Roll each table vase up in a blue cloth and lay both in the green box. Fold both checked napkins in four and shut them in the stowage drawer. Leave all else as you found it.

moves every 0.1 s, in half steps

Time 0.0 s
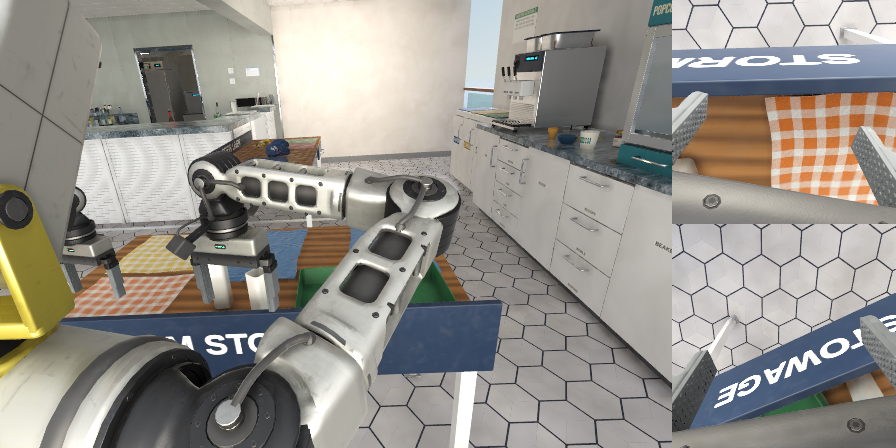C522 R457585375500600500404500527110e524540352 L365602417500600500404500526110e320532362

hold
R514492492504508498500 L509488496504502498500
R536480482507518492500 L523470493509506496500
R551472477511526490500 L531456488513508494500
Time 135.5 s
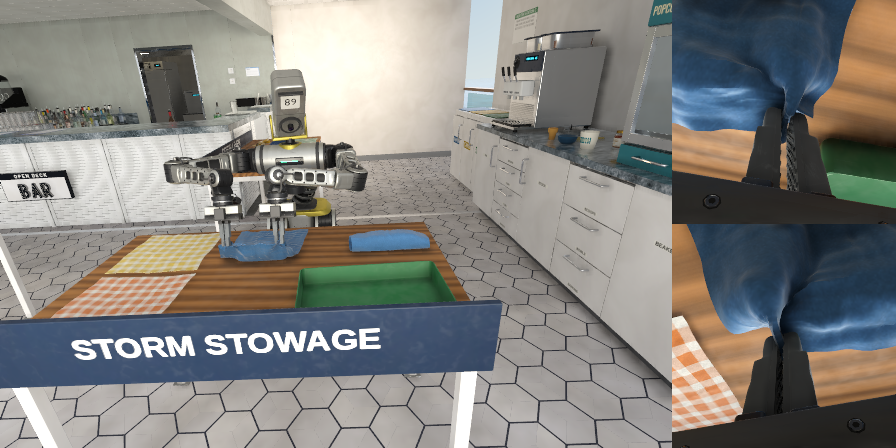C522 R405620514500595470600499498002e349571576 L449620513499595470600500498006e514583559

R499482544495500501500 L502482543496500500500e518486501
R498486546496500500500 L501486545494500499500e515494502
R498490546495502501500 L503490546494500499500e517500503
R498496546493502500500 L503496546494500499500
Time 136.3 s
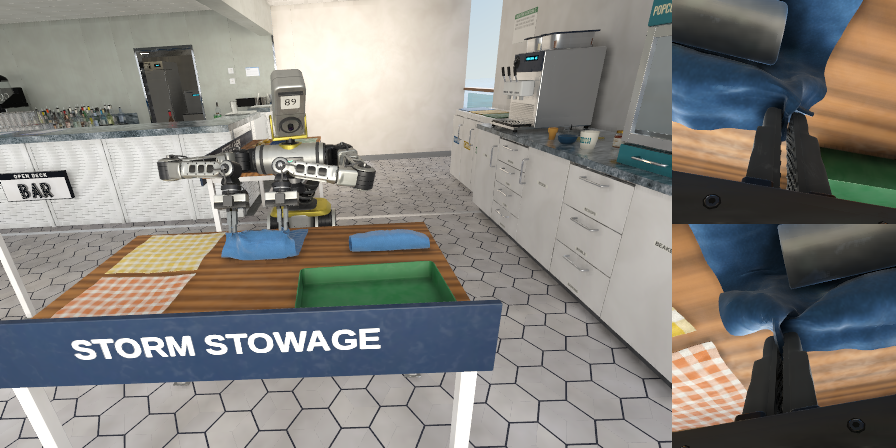C522 R405618534500591458600499498002e339571585 L449618533499591459600500498006e520583560

R500528539493500500500 L501528540491500499500
R500532535493502500500 L503532534491500499500
R499536532493502500500 L500536531493500500500
R498540527493500500500 L501538526494500499500
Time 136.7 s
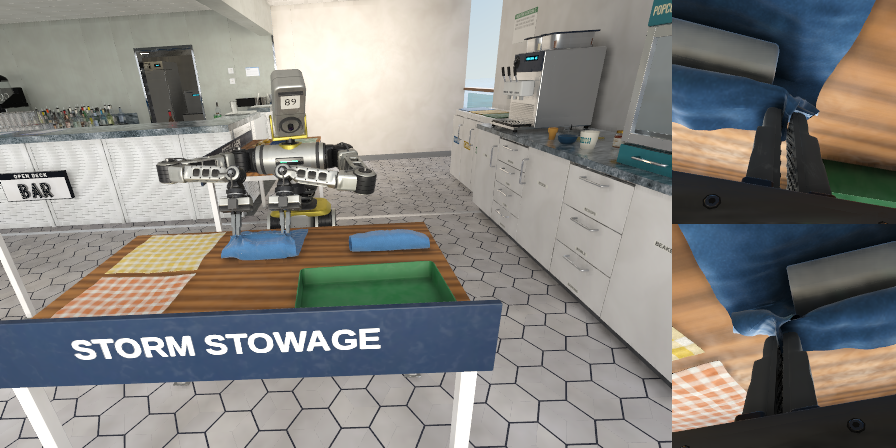C522 R405625542499588453600500497002e336574587 L449625541498588453600501497006e522587561

R498540522493500500500e494514506 L501540522494500499500
R499530513 L501528514
R500512504 L501512505
hold
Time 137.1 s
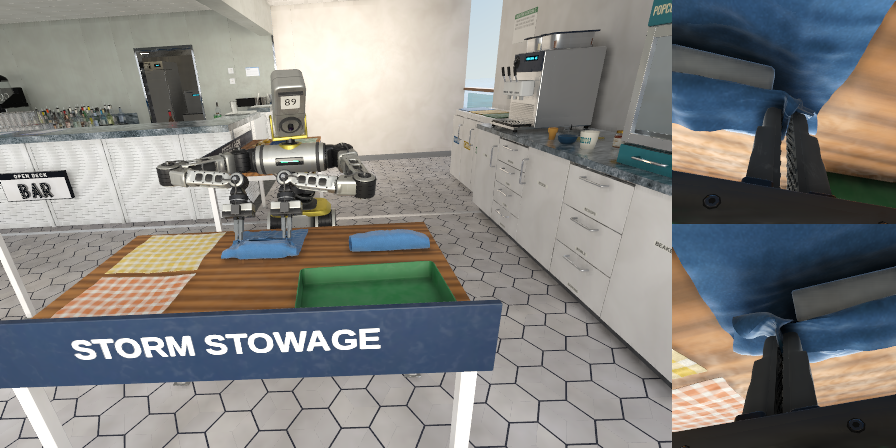C522 R405631545499587450600499498002e336576588 L450631544498587450600500497006e522590561

hold
R493502503500500500520 L508502502500498500516
R487502506499500502533 L513502505500498500529
R484502507 L513500505
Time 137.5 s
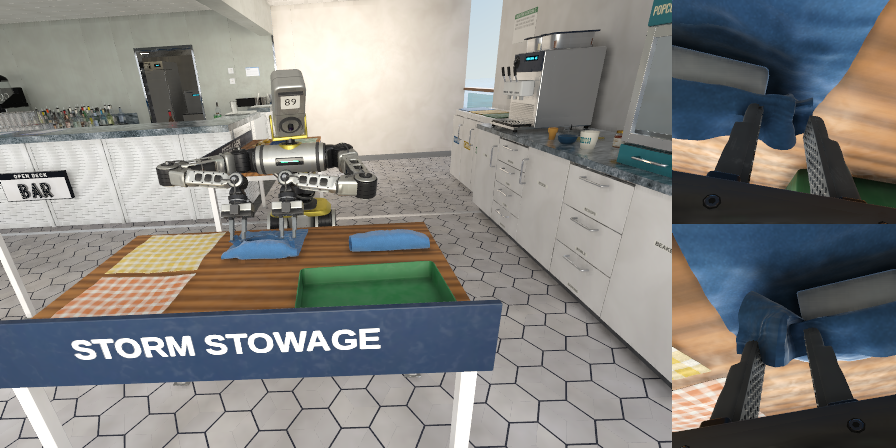C522 R404631545499586450600500498035e335577589 L451631544499586450600500498035e523591562

R488502504 L511500504
R491500504 L510500503
R494498506503500499500 L506498506503500499500
R497490517512500500500 L501490517513502498500e504488498
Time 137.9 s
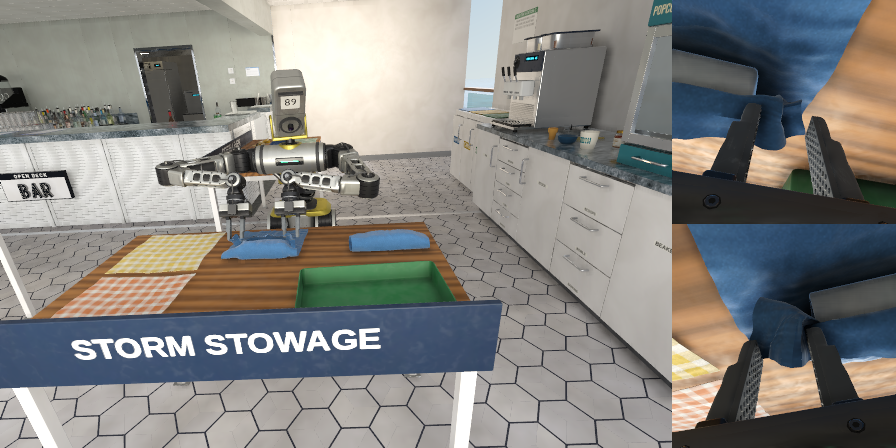C522 R402631547499587450600500498035e333577592 L453631546499587451600500498035e525591562

R499480525522500499505 L502476524522502499510e503468495
R500468519526498499500 L510448518522506499500e516434496
R501462510527494502509 L516430508517512499506e525432501
R501458505525492501500 L522448499510520499500e539462509
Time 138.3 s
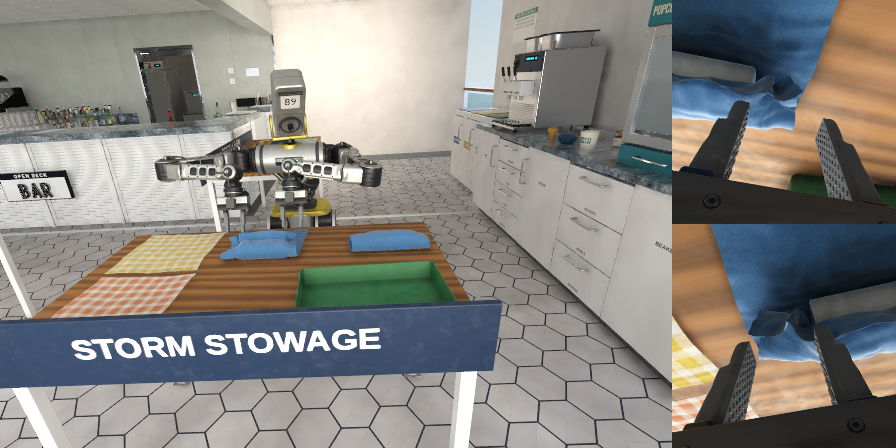C522 R402624551500594467600500500045e333572591 L455620549497593464600500493052e528579562

R504460505523492500504 L526480492502530501507
R510476499517482503500 L525494489499534502500
R516492493507472504503 L525494489497534501506
R520502491505468503500 L523494488496532502500
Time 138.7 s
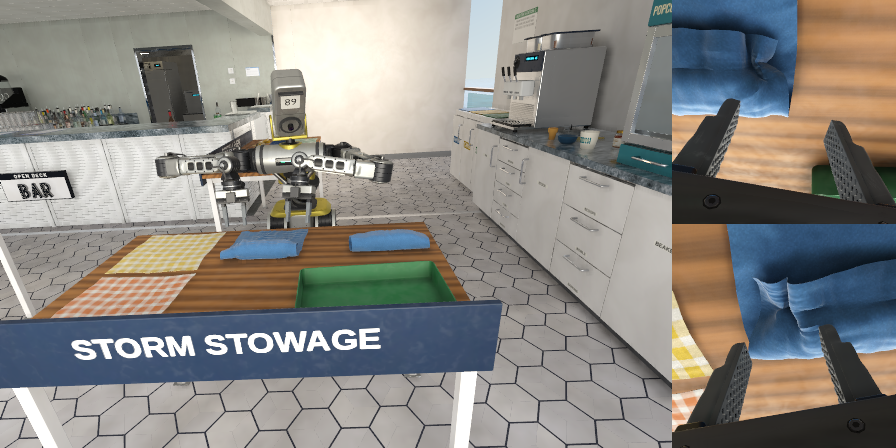C522 R404619550502598479599501514052e336569588 L461617547488593466595500469065e538579566

R521502489505468503504 L524496491496532502507
R521502489502468504500 L526496492497534501500
R520502491502468504504 L525494489497534501507
R520502491502468504500 L525494489496534502500
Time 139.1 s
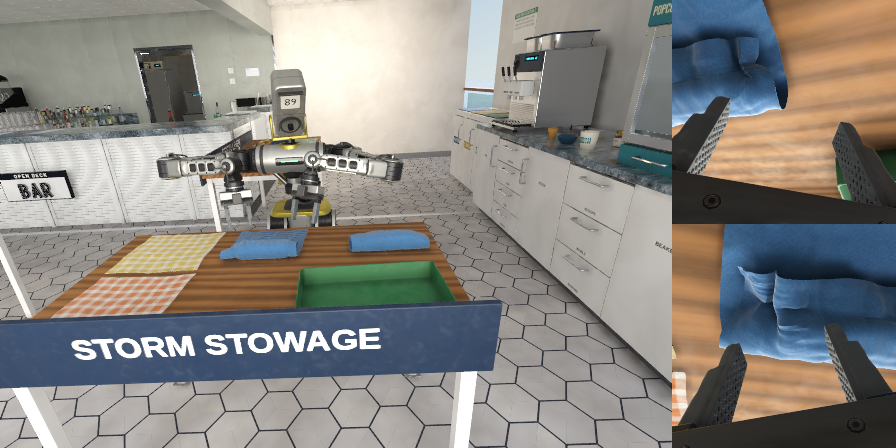C522 R408619548504598482593503538060e339569584 L466616545478592468584501446079e548580572

R520502491504468505504 L526496492497534501506
R520502491504468505500 L526494492497532501500
R518502490502468504504e515494486 L524494491497532501507
R518502490503468502500 L524494491496534502500
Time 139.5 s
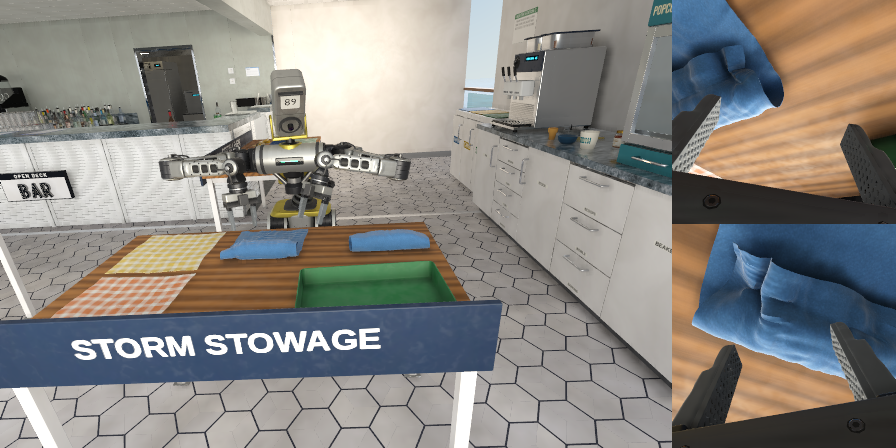C522 R412620546505599486580505560068e343569581 L472615543470591473568500426092e556581579

R520502491505468503504 L526494492496534502500
R520502491504468505500 L521498496500532500500
R520502491502466504504 L516500500500530500500
R518502490502466504500 L515500502500528500500
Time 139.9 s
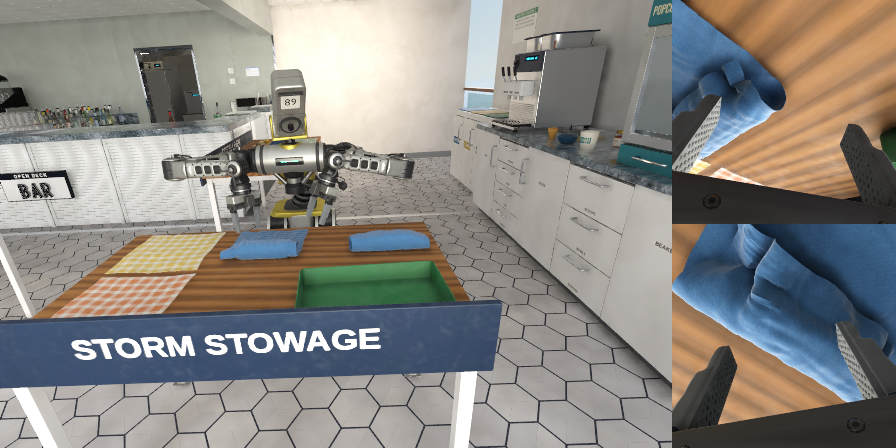C522 R417620544505599491562504578076e348569577 L476614542463591480547500412092e560582583

R518502490502468504504 L517500503500528500500
R520502491502468504500 L515500502500528500500
R520502491505468503504 L515500502500528500500
R518500490505468503500 L517500503500528500500e508496510
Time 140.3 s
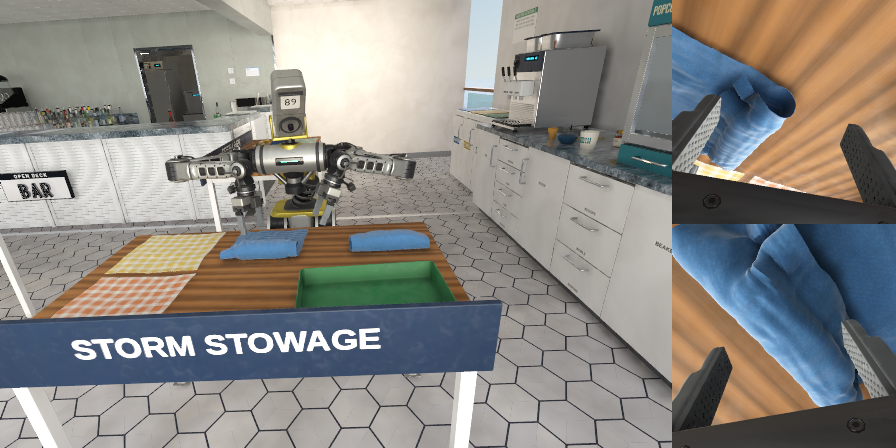C522 R421620542504600495541503591085e353570573 L480614543459591489527500404092e562582586

R518502490502468504504 L517502503500526500500
R518502490502468504500 L509500501498516499500
R518502490504468505503
R518502490504468505500
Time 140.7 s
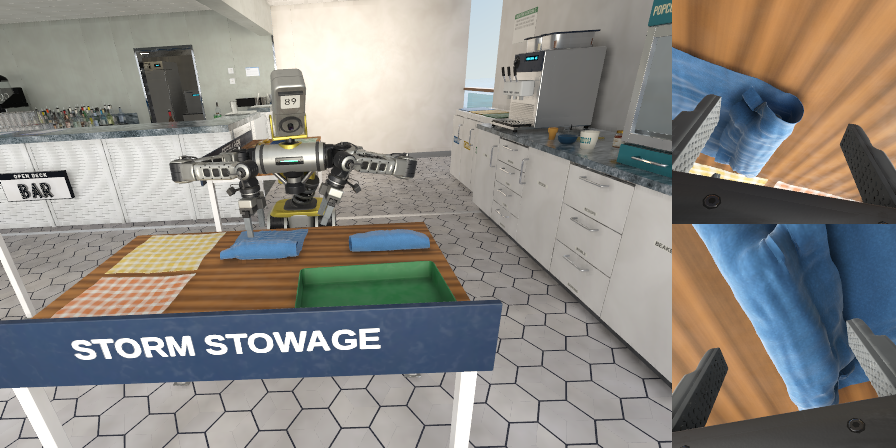C522 R424621539502600498520502598092e358570570 L482614543458591493515500401092e563582586

R517502491502470504500
R510500495502482501500
R504500498
hold
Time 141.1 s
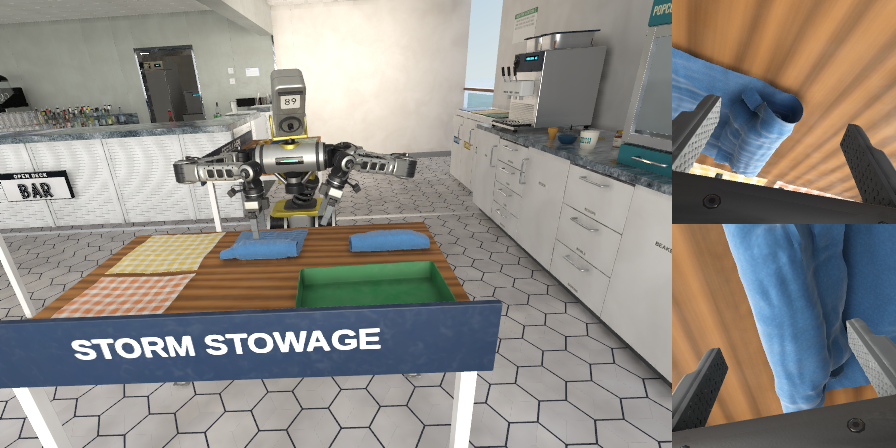C522 R427621538500600500502500600092e362570568 L482614543458591493515499401092e563582586

hold
R500532507e497510501
R502564513500502500500e495520501
R502562508e501526498 L500500500
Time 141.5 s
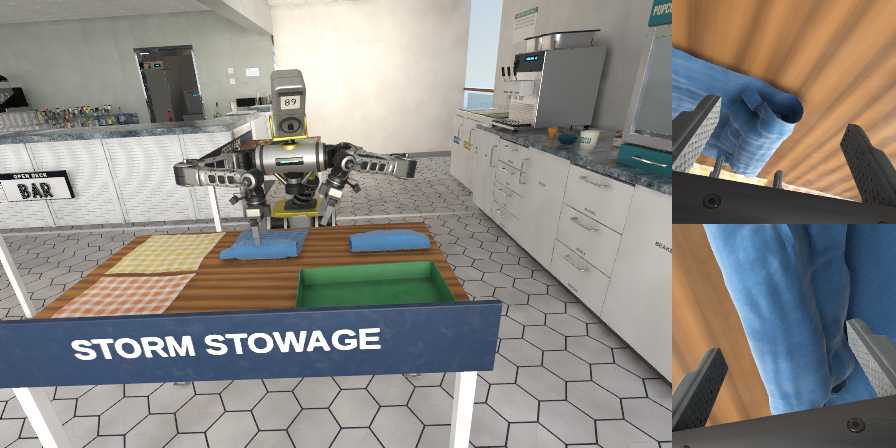C522 R428630540500600500503500600092e361572568 L482614543458591493515500401092e563582586

R501546503e501524498
R500540500e498520499
R498536499
R500522500
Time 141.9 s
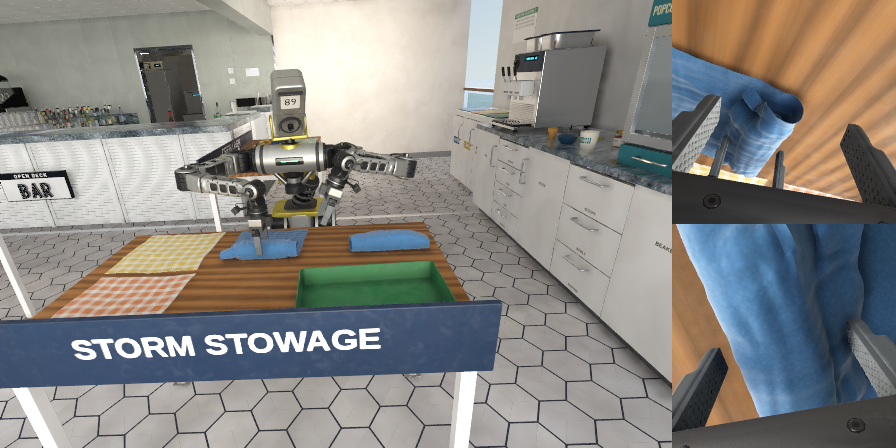C522 R428637540500600500503500600092e361577568 L482614543458591493515500401092e563582586

hold
hold
hold
R500500500500500500497
hold
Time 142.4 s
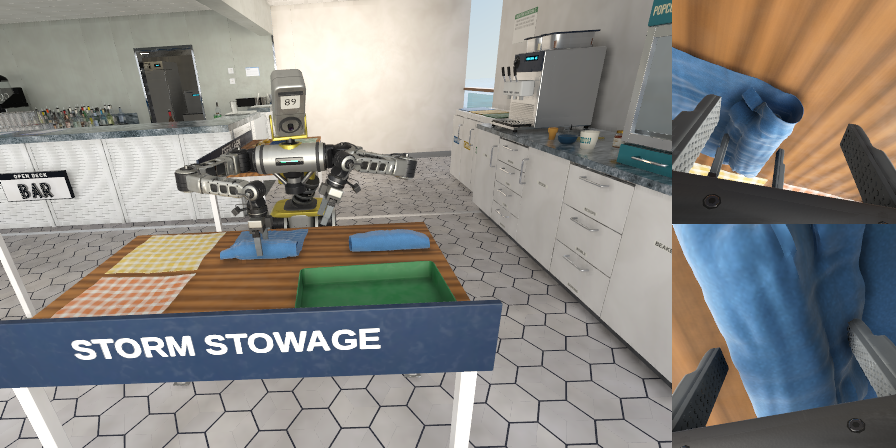C522 R428638540500600500503500600088e361577568 L482614543458591493515500401092e563582586

R500500500500500500497
hold
R500500500500500500497
hold
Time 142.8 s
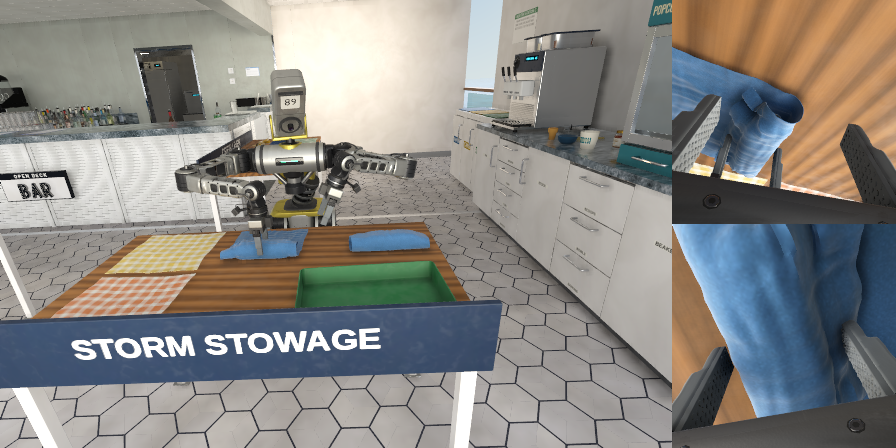C522 R428638540500600500503500600082e361577568 L482614543458591493515500401092e563582586

R500500500500500500497
hold
R500500500500500500497
hold
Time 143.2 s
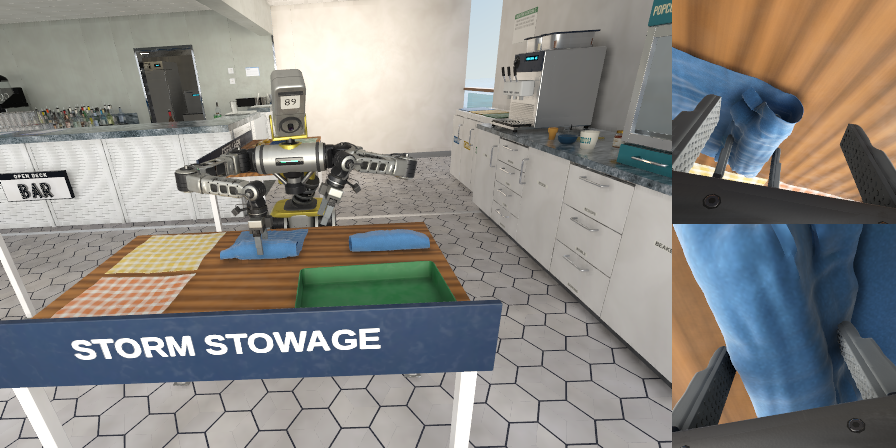C522 R428638540500600500503500600076e361577568 L482614543458591493515500401092e563582586

R500500500500500500497
hold
R500500500500500500497
hold
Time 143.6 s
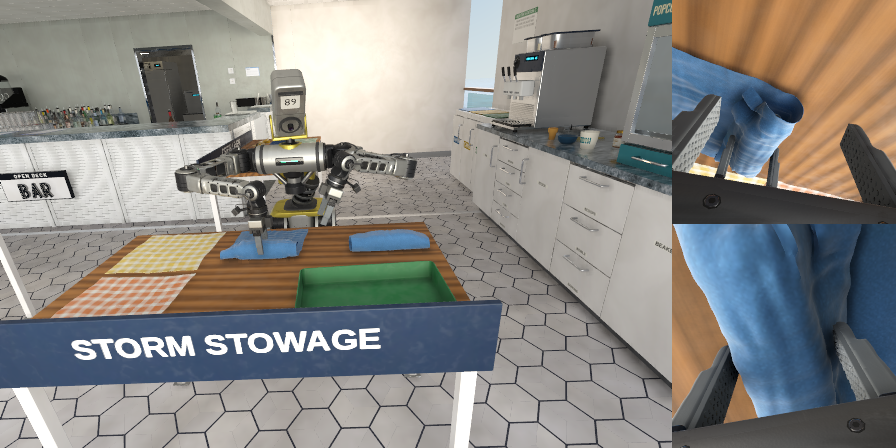C522 R428638540500600500503500600070e361577568 L482614543458591493515500401092e563582586

R500500500500500500497
hold
R500500500500500500497
hold
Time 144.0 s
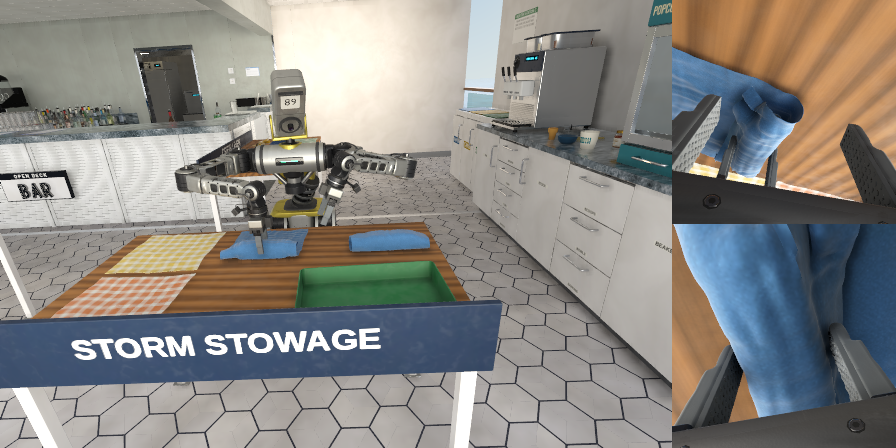C522 R428638540500600500503500600064e361577568 L482614543458591493515500401092e563582586

R500500500500500500497
hold
R500500500500500500497
hold
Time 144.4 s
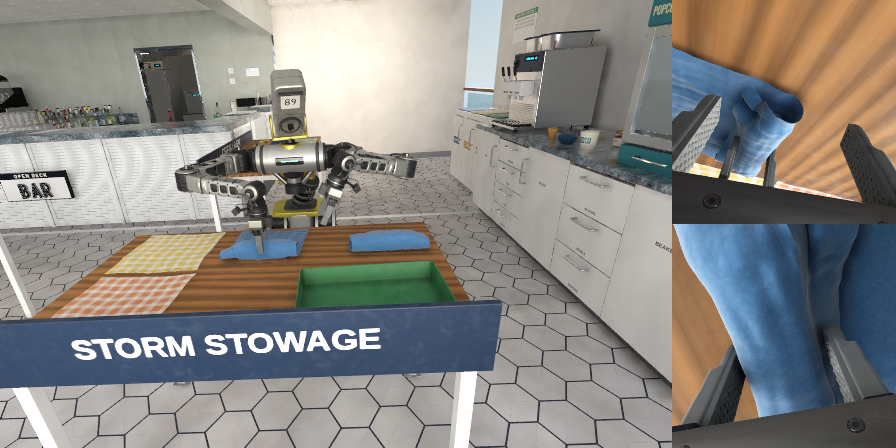C522 R428638540500600500503500600058e361577568 L482614543458591493515500401092e563582586

R500500500500500500497
hold
R500500500500500500497
hold
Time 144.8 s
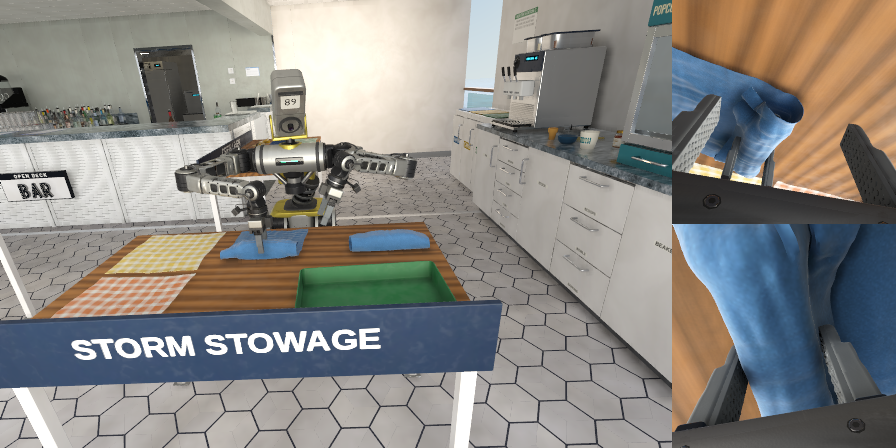C522 R428638540500600500503500600052e361577568 L482614543458591493515500401092e563582586

R500500500500500500497
hold
R500500500500500500497
hold
R500500500500500500497
hold
R500500500500500500497
R500500500500500500497
R500500500500500500497
R500500500500500500497
R500500500500500500497
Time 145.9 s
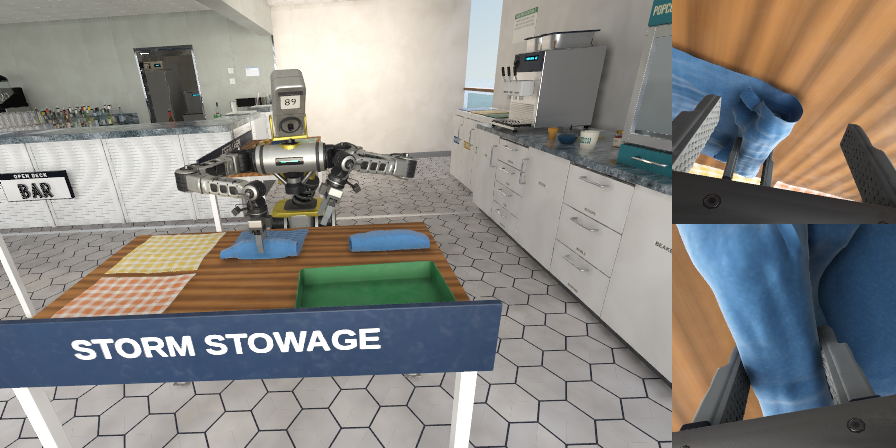C522 R428638540500600500503500600048e361577568 L482614543458591493515500401092e563582586

R500500500493500500497
R499496497481500500497
R499494495474500501500
R500494493471500501497
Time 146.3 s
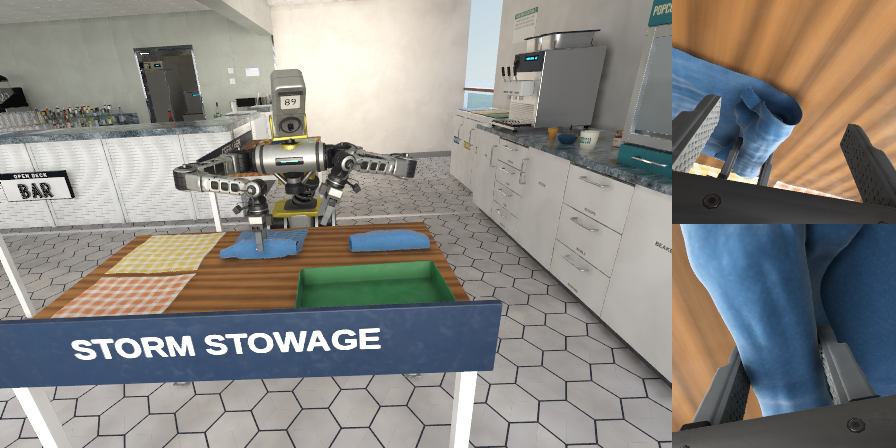C522 R427638539500599485503515599048e360576569 L482614543458591493515500401092e563582586

R501494494472500500500
R500494496472500500497
R500494496471500501497
R500496496471500501497
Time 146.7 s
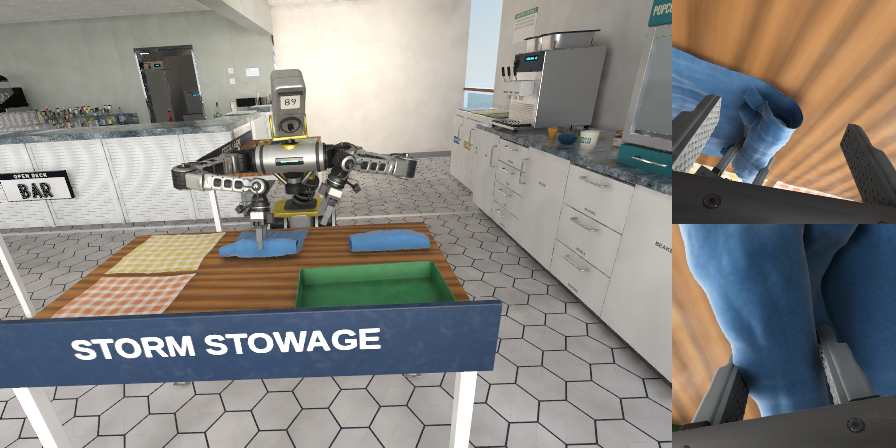C522 R428637538499594467503533594048e358576570 L482614543458591493515500401092e563582586

R499496495471500501497
R499496495472500500500
R499496495474500501500e501500498
R500496496473500502500
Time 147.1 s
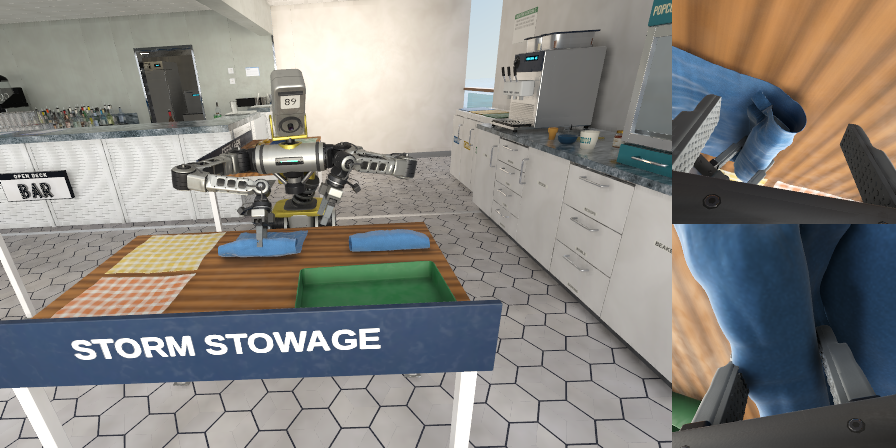C522 R427636537498584445503555584048e357576570 L482614543458591493515499401092e563582586

R500496496471500501500
R500498496472500500500
R500498496472500500500
R500498496471498501500
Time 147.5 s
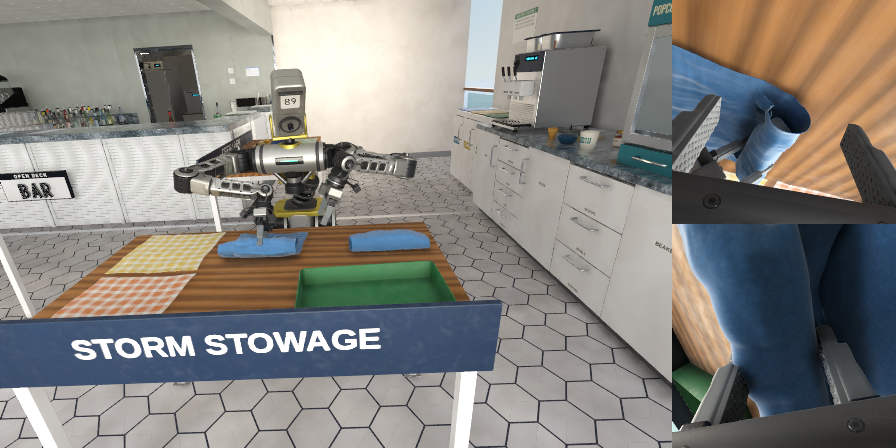C522 R427636536498570429502571570048e359579569 L482614543458591493515500401092e563582586

R500498496471500501500
R500498496472500500500e513510494
R500498496477500500510
hold
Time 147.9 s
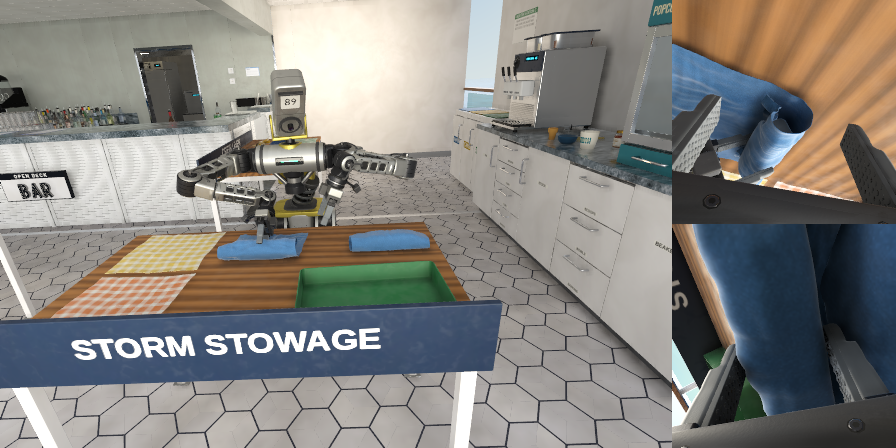C522 R428635535498556417501583556058e361581568 L482614543458591493515500401092e563582586

hold
hold
hold
hold
R500498507500500500508
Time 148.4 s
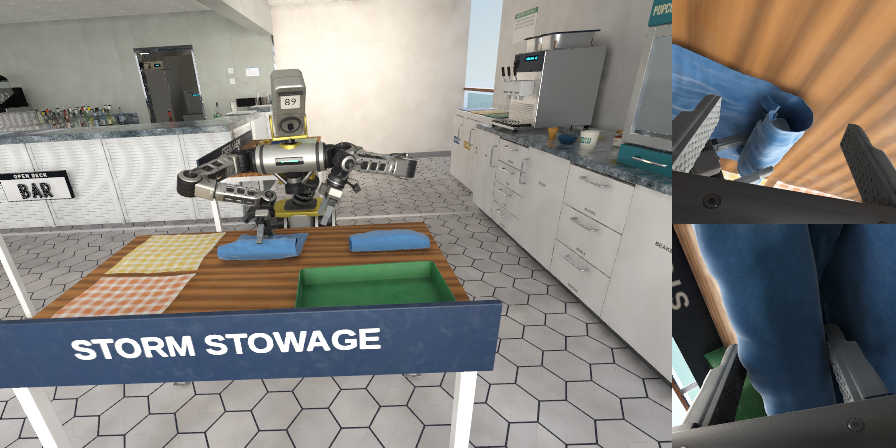C522 R428635535498556417501583556058e361582568 L482614543458591493515500401092e563582586

R500494519503500499500
R500490528509500501516
R500486531516500500500
R501488526523500500513
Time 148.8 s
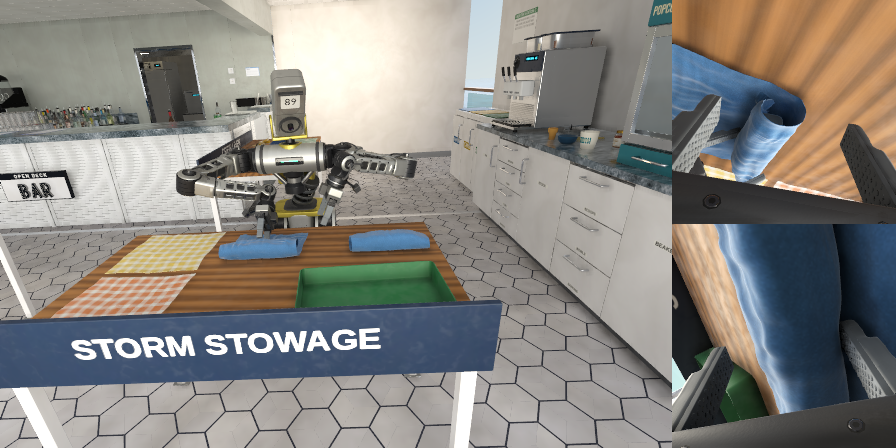C522 R428633541498563422502578563095e361580568 L482614543458591493515500401092e563582586

R500490516529500499500
R499496506533500499505
R500500500533500499500
R500504496533500499500
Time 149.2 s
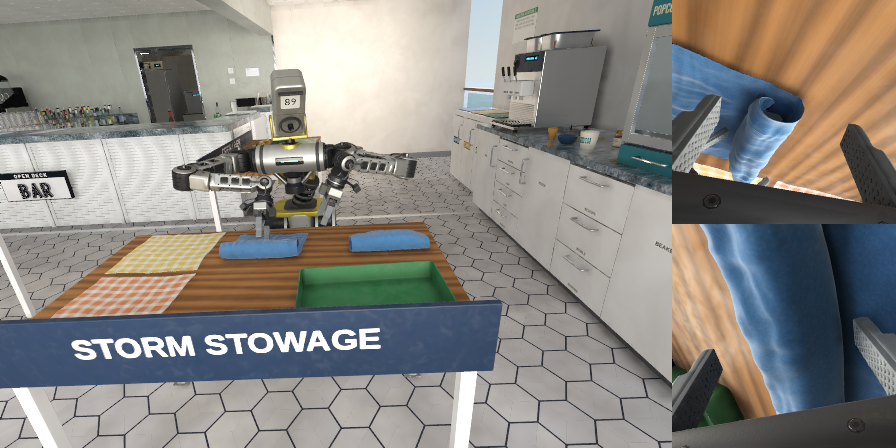C522 R428632542499580440502560580100e358577570 L482614543458591493515500401092e563582586

R500506493535500500500
R500508493532500501500e499486502 Le498500499
R501508494531500500500
R500508496533500499500
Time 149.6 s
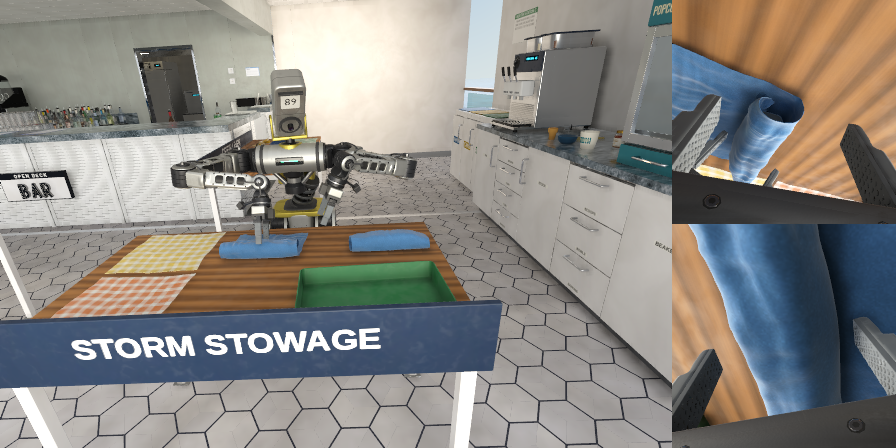C522 R428634541499593462502538592100e357574570 L482614543458591493515499401092e563582586

R500512496533500499500
R500514496531500500500
R499514497531500500500
R501512498531500500497
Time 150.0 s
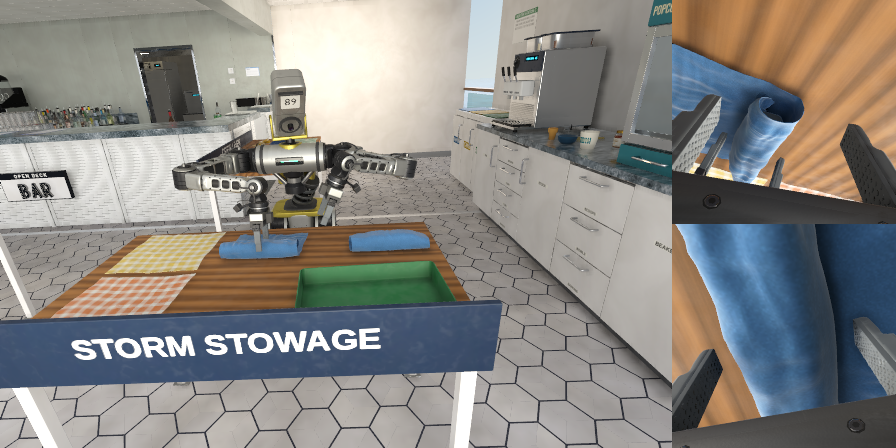C522 R428637540500599486503514599100e359576569 L482614543458591493515499401092e563582586

R501514498531500500500
R500510500524500498500
R500504500
hold
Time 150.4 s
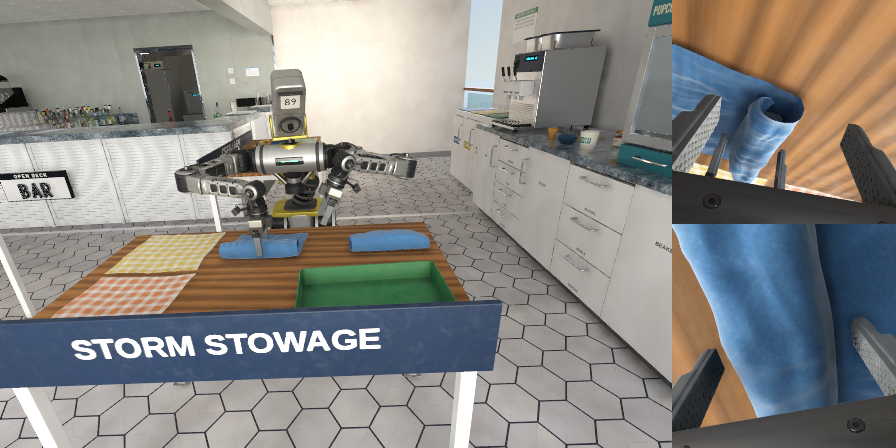C522 R428638540501600500503500600097e361578568 L482614543458591493515499401092e563582586

hold
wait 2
R500500500500500500497
R500500500500500500497
R500500500500500500497
